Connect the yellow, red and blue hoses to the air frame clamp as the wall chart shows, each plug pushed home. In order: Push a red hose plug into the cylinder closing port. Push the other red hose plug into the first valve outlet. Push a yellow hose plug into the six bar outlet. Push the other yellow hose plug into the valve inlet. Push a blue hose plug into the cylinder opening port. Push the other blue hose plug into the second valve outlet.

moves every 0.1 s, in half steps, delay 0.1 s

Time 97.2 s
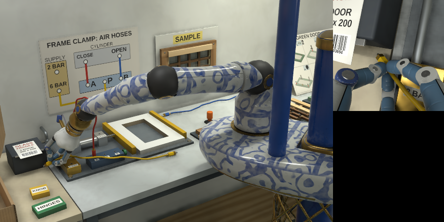C523 R399689589443581516582554520004t500490647i510500646m490504647e498604544

R500506500t500506499i493502500m507497499
R502500499t500501499i492502499m503499498
R505490497t500502499i495503499m505498498
R509474495t500506497i491501496m510495495
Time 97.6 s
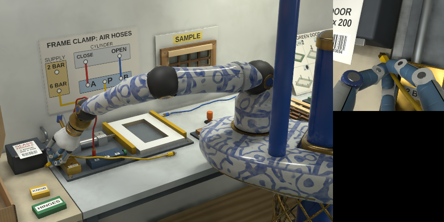C523 R399689589444581516582553520002t500493647i509499648m490504649e498604544

R512456493t500508496i488499494m513493493
R513452490t500507497i489498495
R511456491m511493494
R509470495
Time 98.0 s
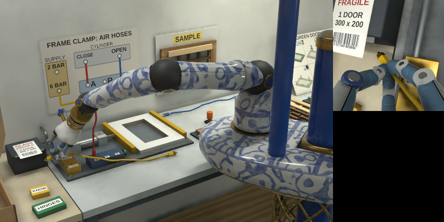C523 R401680587443581516582554519000t500495647i509501648m492505649e501596541

R503486498
hold
hold
R501500502503498501500
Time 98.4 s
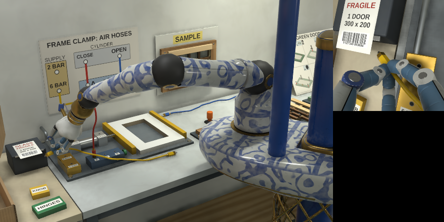C523 R402678586444581516582554519000t500495647i510501648m492505649e502595541

R503496498513490499500
R506494494523482495500e512510477
R506494491529476494500e515516470
R506496491534472494500
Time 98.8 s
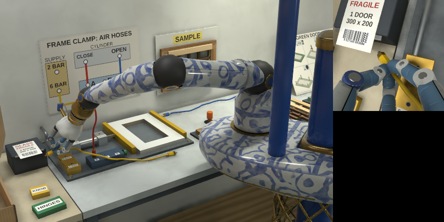C523 R403677586443580520581549533000t500495647i510501648m492505649e503597537

R508496493534472494500
R508494493534474494500
R508494493535474495500
R506494491535472495500
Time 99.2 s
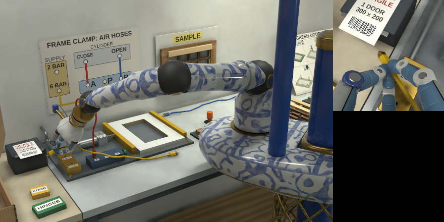C523 R404676585441576528573534559000t500496647i510501648m492505649e507598531

R508494493534472494500
R508494493534472494500e515508479
R508494493534472494500e517508478
R509496495535472493500
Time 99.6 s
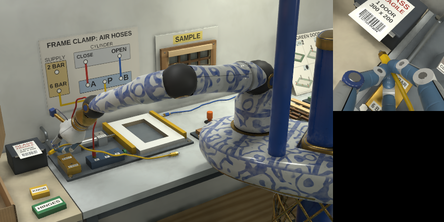C523 R406675583438571533559514580000t500496647i510501648m492505649e510599527

R509496495535474495500
R510496494535474495500e516506481
R511496495534472494500e521522473
R511496498533472492500
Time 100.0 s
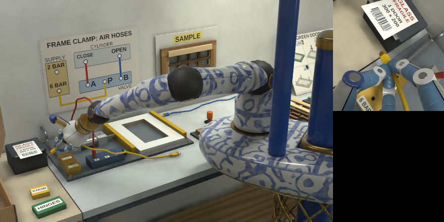C523 R407674582433564537541490591000t500496647i510501648m493505649e514601523

R510496497529472487500
R510496497525470483500
R509494499522468478500t500506497i487498494m511493493
R508494498519468474500t500505497i488498494
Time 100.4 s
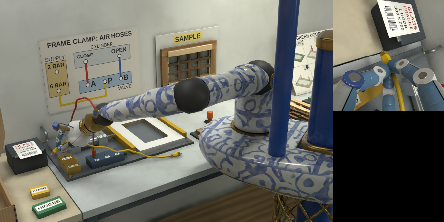C523 R410673581431563535518468593000t500496647i510501648m493504649e517606519

R509496499517470474500t500506497i487497494
R509496499517470474500
R509494499517470474500e494496506
R509494499518470475500
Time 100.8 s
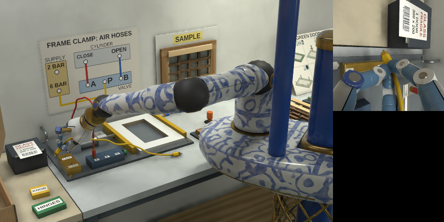C523 R411672581436571529489454588000t500496647i510501648m493504649e515605520

R509496499519470474500
R510498501518470472500t500504498i489498495m509495495
R512498500518470472500t500505497i488498494m510494494
R509496499517470474500t500506497i487497494
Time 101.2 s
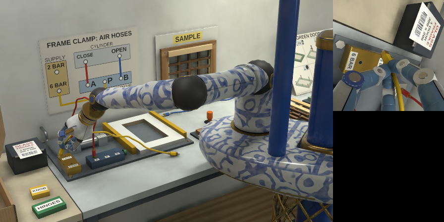C523 R414672581444579526461447575000t500496647i510501648m493504649e514603522

R509496499517470474500t500505497i488498494
R509496499517470474500t500503498i490499496m508495495e490500511
R508496498518472475500e492504507
R507498500514476477500e492506507
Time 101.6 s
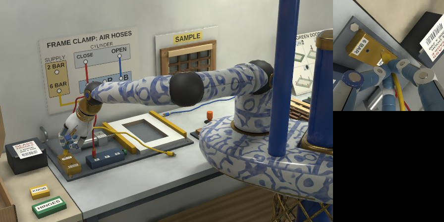C523 R416671580454585526436448557000t500496646i510501648m493505649e512603524

R505498501508484486500
hold
hold
hold
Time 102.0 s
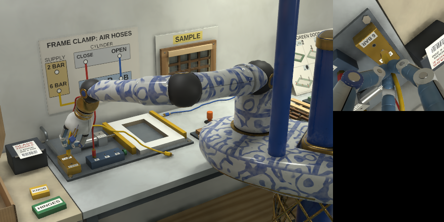C523 R417671580458587526427451547000t500496646i510501648m493504648e512603524

hold
R501508497507500489500
R501516495513500478500
R501514495509500483500
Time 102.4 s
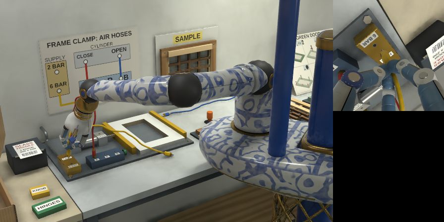C523 R417672580463588529424453546000t500496646i510501648m493504648e510606525

R502504499
hold
hold
hold
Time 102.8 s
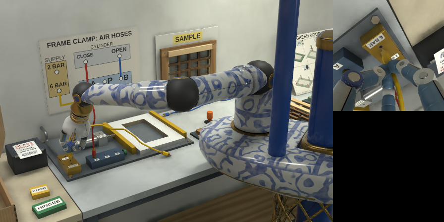C523 R418673580467589532422456545000t500496646i510501648m493504648e510607526

hold
hold
R499504503499500498500
R499510505498500497500
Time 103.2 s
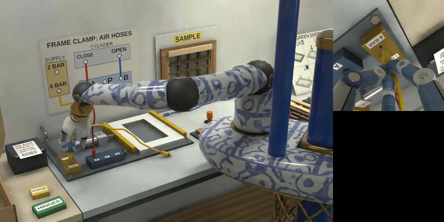C523 R418673580467589531422456545000t500496646i510501648m493504648e510607526

R500512504
R501508502
R502508499
R500508500
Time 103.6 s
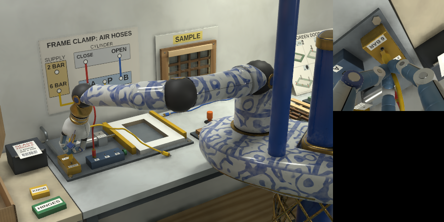C523 R418676580469590531422457545000t500496646i510501648m493504648e509607527

R500508500
R501508502497500499500
R499506503490498495500t500504499i490499496
R499504505482496490500t500504498i489498495m509494495
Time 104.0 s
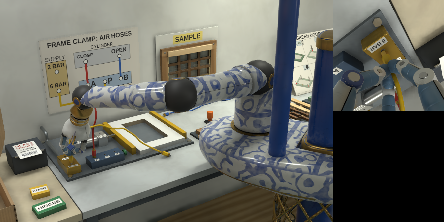C523 R418677580469590529421458545000t500496646i510501648m493505648e508607528

R497504507477494488500t500505498i488497495m510494494
R497504507477494488500i487497494m511493493
Rm511493494
R499504503493500497500
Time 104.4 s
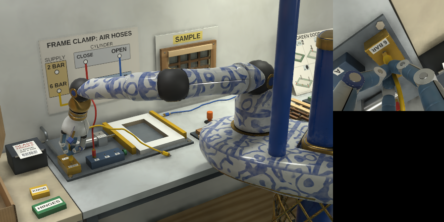C523 R417677581475596515417471547000t500497646i509502648m493505648e503602536

R501504497496500498500
R500504500
hold
hold
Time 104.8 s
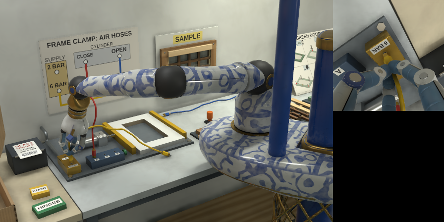C523 R417677581476596514417472548000t500497646i509502648m492505649e502601537

hold
R501506497
R501508495e503512493
R502512492e503512493
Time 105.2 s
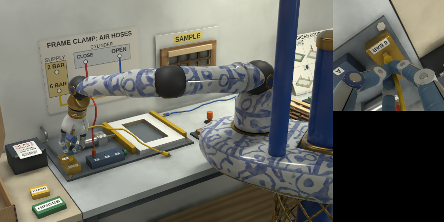C523 R417677581476596514417472548000t500497646i509502648m492505649e503602536

R501518495
R501522497
R502520499t500505497i488495494
R502524499
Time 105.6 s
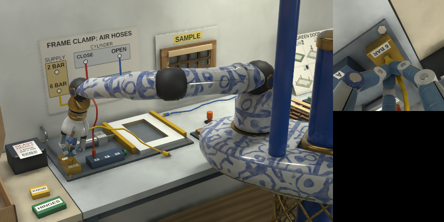C523 R418678580475596514417472548000t500497646i509504648m493506649e503603535

R500528500
R500530500
Rt500504498
hold
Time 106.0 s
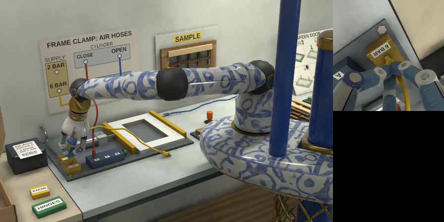C523 R418678580474596514417471548000t500497646i509505648m493507649e503603535

R499520498
R499510498
R500502500
R500498500
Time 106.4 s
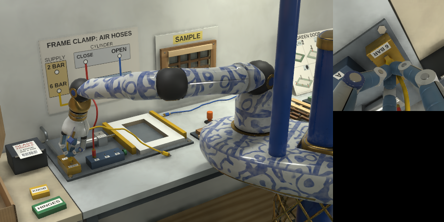C523 R418678580475596514417472548000t500497646i509504648m493506649e503602536

R500496500
hold
R500498500500500500500
R500500500t500506497i487494493m512492493
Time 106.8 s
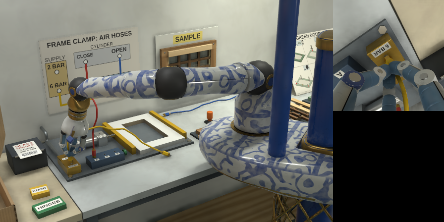C523 R418678580476596514417473548000t500496646i509503648m493505649e503602536

Rt500507496i486494492m513492492
hold
hold
hold
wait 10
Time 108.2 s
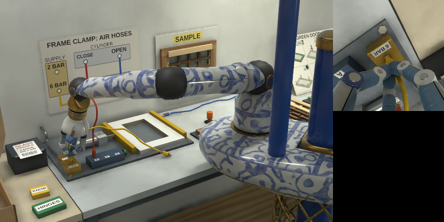C523 R418678580476596514417472548000t500497646i508503648m494505648e503602536

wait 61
Rt500504498i489495494m509493494
Rt500496499i497500496m501498496
Rt500488500i505504498m494502498
Rt500487501i506505499m492504499
Rm492505499
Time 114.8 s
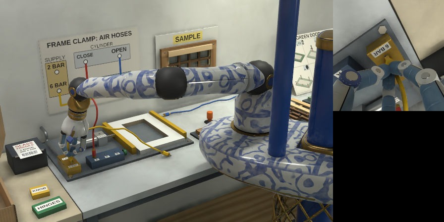C523 R418678580476596514417472548005t500490645i510505646m491505646e503602536

Rm493504500
Rt500499500m495503500
Ri501501500m496502501
R498498501500508500500
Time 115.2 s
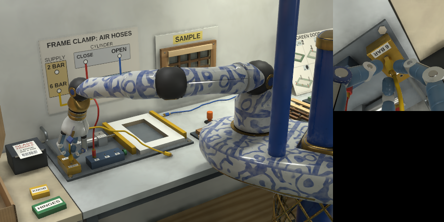C523 R418678580476596514417472548019t500483647i515508647m484509646e503602536

R494498501499522498500
R490500503499532498500m499501500e488520512
R488500507497538499500m500501500e489524513
R490500506497540499500
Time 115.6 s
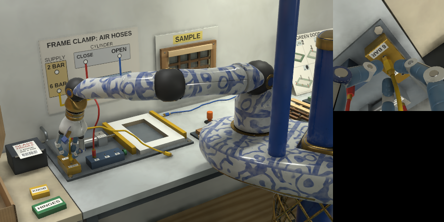C523 R416678580480596517426474562020t500483647i515509647m483509646e501606538

R492500507499538498500t500501500i499499500
R494500506500530500500t500505500i495497500m504498500
R496500505500520500500
Rt500505500i495497500m504498500
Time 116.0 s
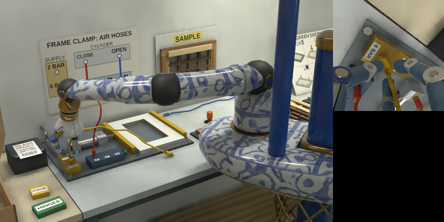C523 R415678581485597521444475579015t500485647i513507647m485509646e499609541

R498500501498502501500t500505500i495497500m504498500
Rt500500499i495497500m504498500
Rt500499500i495497500m500499500
Ri494497499
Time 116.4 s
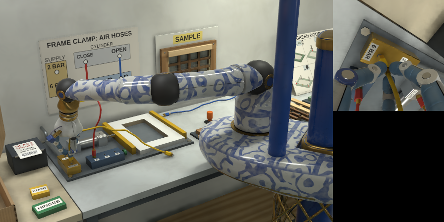C523 R415678582486597521446475580008t500488647i508504647m488508647e498608542

Rt500502499i497499498m503498498
Rt500506497i494497495m508496496
Ri494497495m509496496
hold
